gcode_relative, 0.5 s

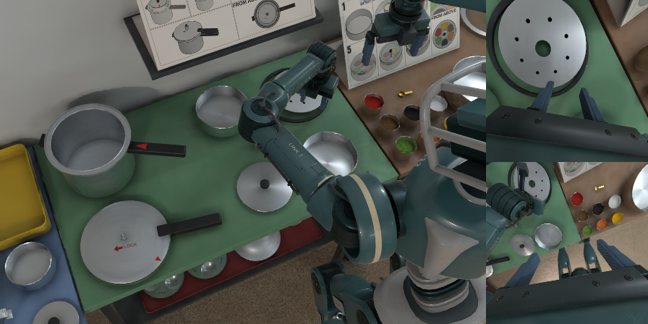R 416 6 365, 0 0 -100, 0 -100 0, 110. L 545 118 62, 6 -3 -100, -63 -78 -1, 50. Base. Camera -333 556 1307, 50 -13 -86, -25 -97 0

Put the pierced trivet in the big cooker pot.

T2 G91 G1 X73.9 Y7.2 Z-10.2 A-0.1 B-0.1 C15.2 S0.4
